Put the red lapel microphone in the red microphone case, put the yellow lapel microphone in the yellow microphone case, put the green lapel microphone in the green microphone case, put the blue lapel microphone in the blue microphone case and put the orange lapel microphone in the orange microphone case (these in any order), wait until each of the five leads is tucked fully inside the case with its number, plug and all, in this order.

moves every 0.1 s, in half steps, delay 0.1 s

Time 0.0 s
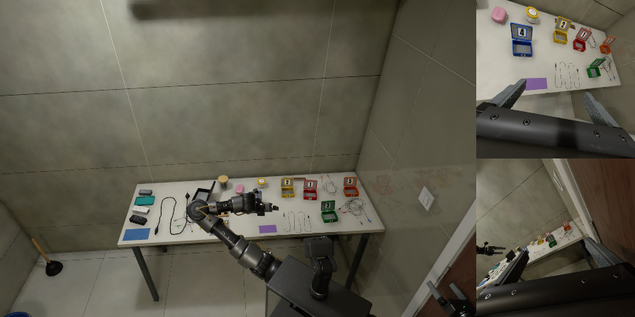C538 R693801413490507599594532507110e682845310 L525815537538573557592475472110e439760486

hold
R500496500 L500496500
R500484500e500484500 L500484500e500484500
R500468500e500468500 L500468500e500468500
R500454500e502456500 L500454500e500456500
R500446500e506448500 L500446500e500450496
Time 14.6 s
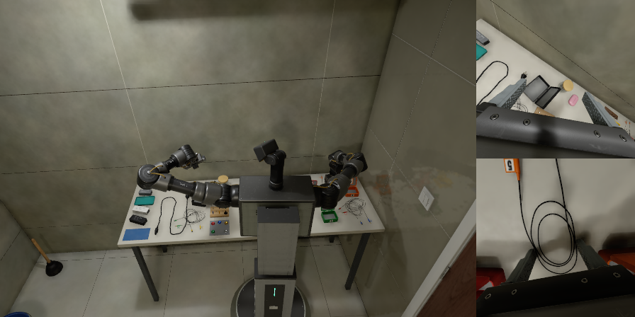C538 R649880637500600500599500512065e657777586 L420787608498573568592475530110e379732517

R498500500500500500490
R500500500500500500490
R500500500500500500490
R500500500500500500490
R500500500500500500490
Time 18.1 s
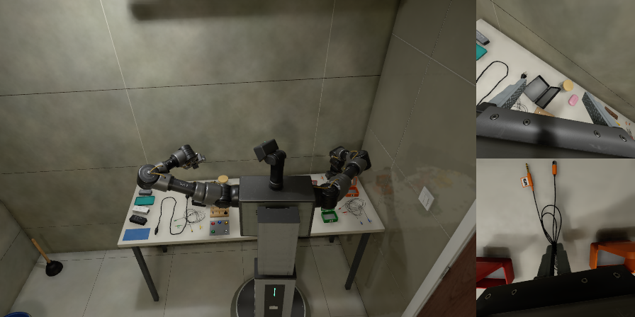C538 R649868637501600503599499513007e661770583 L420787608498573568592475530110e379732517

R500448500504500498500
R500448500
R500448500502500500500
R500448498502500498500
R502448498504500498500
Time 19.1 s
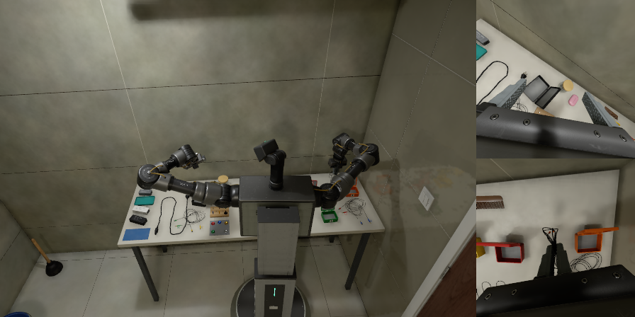C538 R650836637505599512598493518007e667752574 L420787608498573568592475530110e379732517

R526380491510474492500e510422457
R533386488505464490500e506422456
R549416486497452488500e502440464
R561448483491440488500e503462474
R567476483489434487500
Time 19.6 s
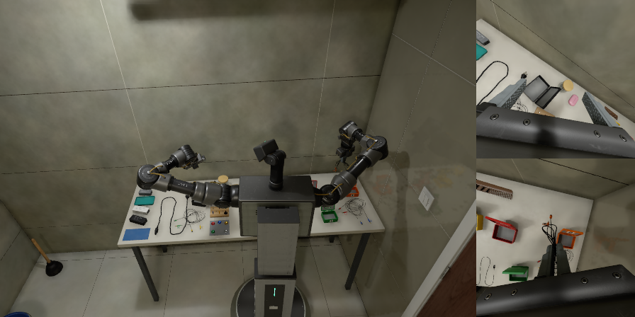C538 R661811633508598517584484552006e669736564 L420787608498573568592474530110e379732517

R569488483493432484500
R567500481499432480500
R565510479505434478500
R563528479507434476500
R563544481503436476506
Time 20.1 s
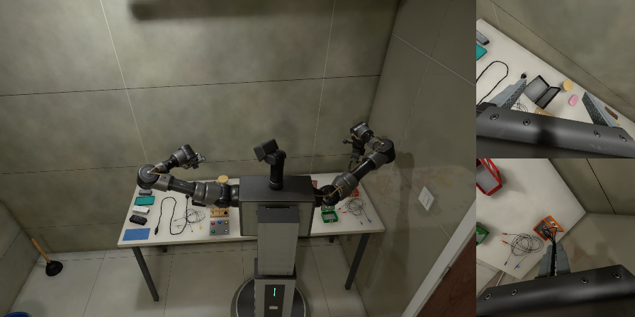C538 R678813628514596523535474590005e676738553 L420787608498573568592474530110e379732517

R551564487495448486500e527550479
R540578492488460497500e514548503
R526574495486472501500e505538514
R516556495488482503500e499526518
R508530496494490502500e499518514
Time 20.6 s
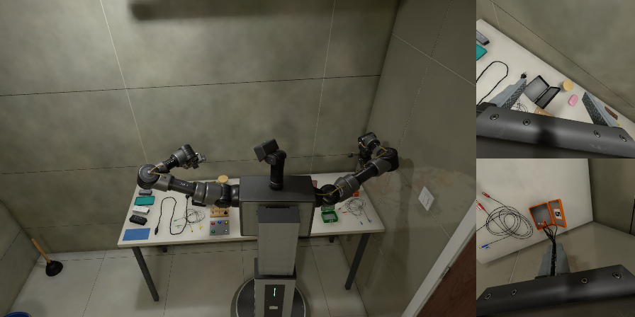C538 R688830626511598519502481598005e679748553 L420787608498573568592475530110e379732517

R502510498498496502500
hold
hold
hold
hold
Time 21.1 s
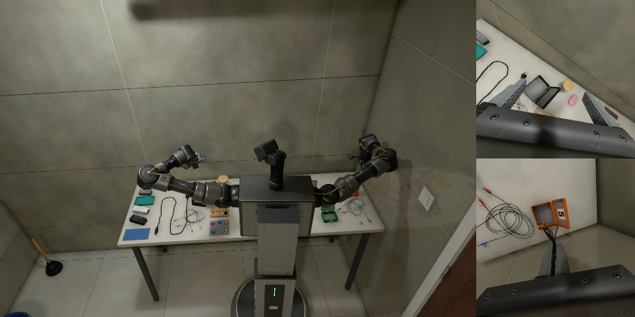C538 R688831625510598518501482598005e680749554 L420787608498573568592475530110e379732517

hold
hold
hold
hold
hold
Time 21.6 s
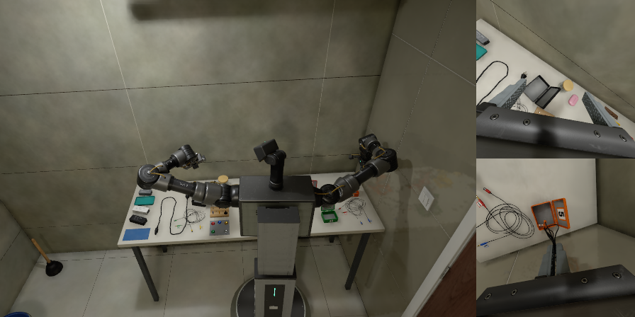C538 R688831625510598518501482598005e679749554 L420787608498573568592475530110e379732517

hold
hold
hold
hold
hold
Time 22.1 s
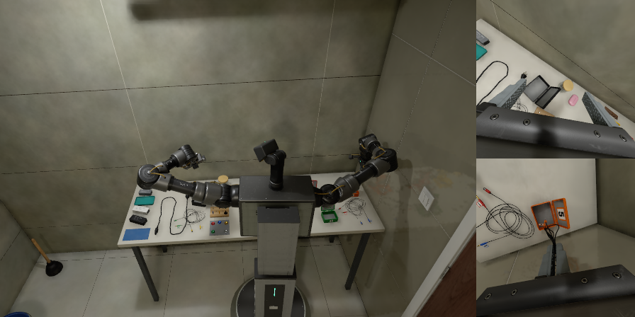C538 R688831625510598518501482598005e679749554 L420787608498573568592475530110e379732517

R498522500
R498544500e504530506
R500562498498498500500e504538508
R500566498e502538510
R498568500e500532510
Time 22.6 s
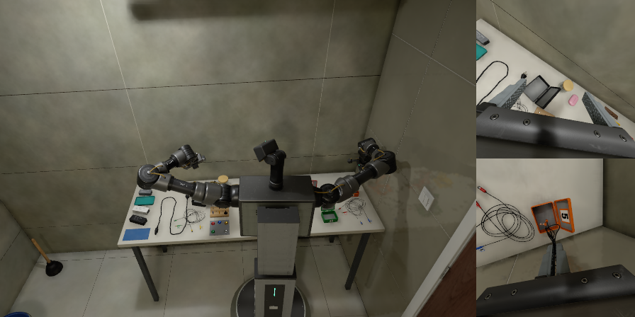C538 R688843625510598517500483599005e680755556 L420787608498573568592475530110e379732517

R496566498
R496560498502504500500
R498554498502508500500
R496550498502510502500
R496548498502514502500
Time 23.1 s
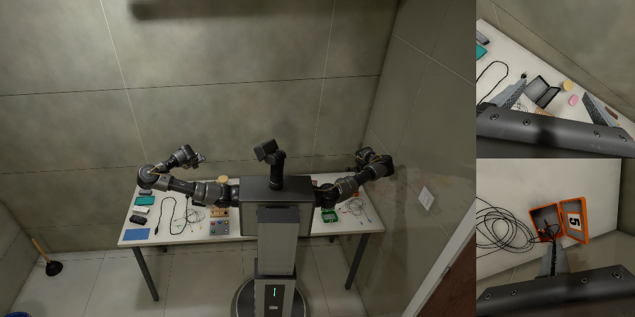C538 R687858625510598518505482598005e680763558 L420787608498573568592475530110e379732517

R492548498502524504500
R488542501504532506500
R480528501504546510500
R474516503507560512500e500526502
R470510503507568512500
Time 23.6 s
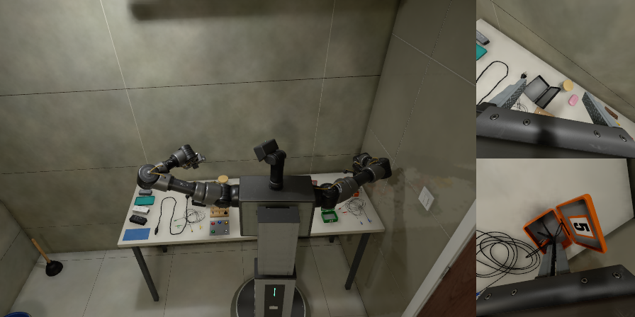C538 R683867625510598517540480589005e679769560 L420787608498573568592475530110e379732517

R474510501507568512500
R480510503509568512500
R490512500509568512500
R496512498507568514500
R502512498507568514500
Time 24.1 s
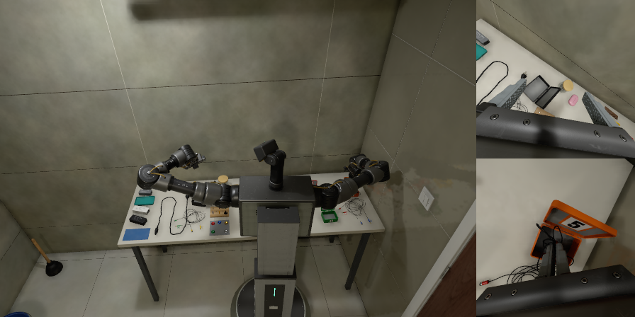C538 R679870626511598517586482548005e679774560 L420787608498573568592475530110e379732516

R502514498507568512500
R502514498507568512500
R502514498509568512500
R504512498509568512500
R504510498507568512500
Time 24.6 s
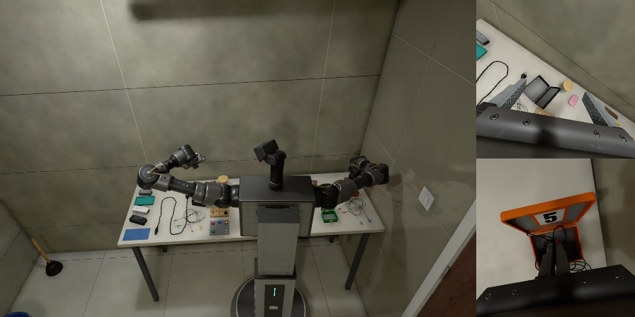C538 R679874625511598518599491488005e679778559 L420787608498573568592475530110e379732516

R502508500507568514500e498506502
R502510500507568514500
R502508500509568512500
R502508500507568512500
R500504500507568512500
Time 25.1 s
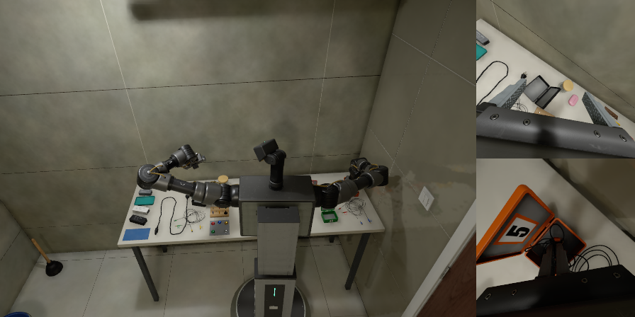C538 R680876625510598518573504432005e679781559 L420787608498573568592475530110e379732517

R500502500507568512500
R500500500509568512500
R500500498507568512500
R500500500507566512500
R500500500507566512500
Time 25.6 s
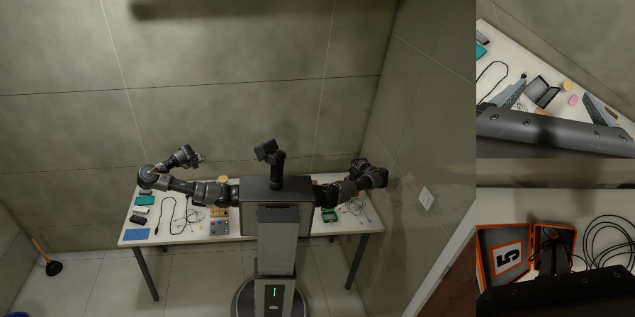C538 R680876625511598517520515403005e679783558 L420787608498573568592475530110e379732517

R500500500507568514500
R500500500507568514500e500504500
R500500500509568512500
R500500500509568512500
R500500498507568512500
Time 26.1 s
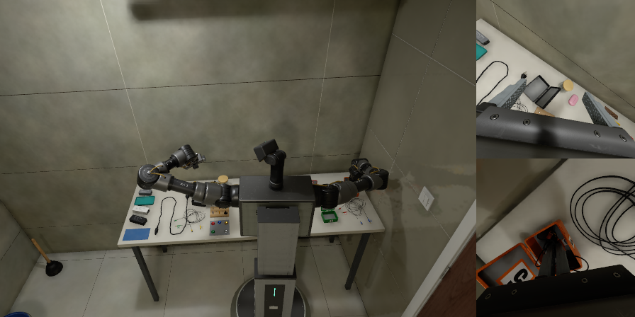C538 R680876625511598518458521411005e679785557 L420787608498573568592475530110e379732517

R500500500507568514500
R500500502507568514500
R500500500507570512500
R498500500507568512500
R500500498507568512500e500502498
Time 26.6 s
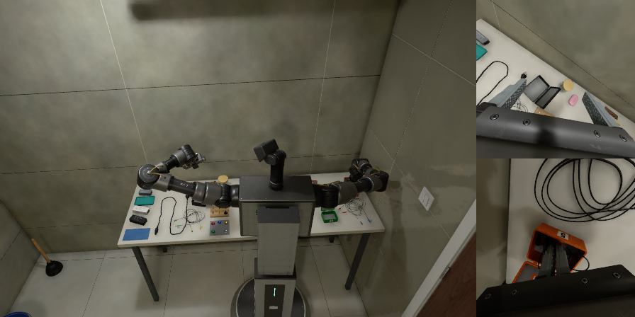C538 R680876625511598517413518454004e679788557 L420787608498573568592475530110e379732517

R502500498507568512500
R500498500509568512500
R500500500507568514500
R500500500507568514500e500500500
R500500500507568512506
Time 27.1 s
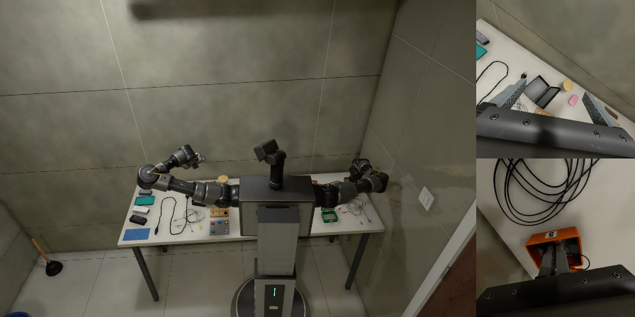C538 R680876625510598517401508514004e679789556 L420787608498573568592475530110e379732517

R500500500509568512500
R500500500507564512500
R500500500506554510500
R500500500504540508500
R500500500502522504500
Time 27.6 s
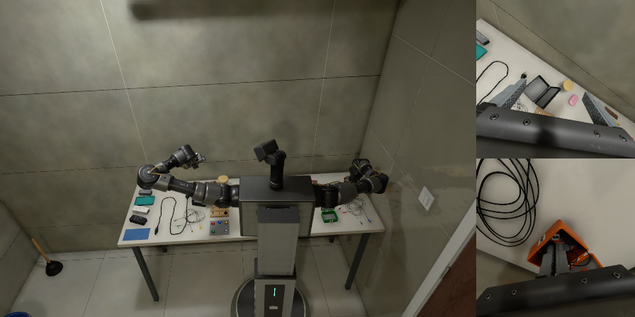C538 R680876625511598518421497562004e679790556 L420787608498573568592475530110e379732517

hold
hold
hold
R506500498498482498500
R512500495498464494500
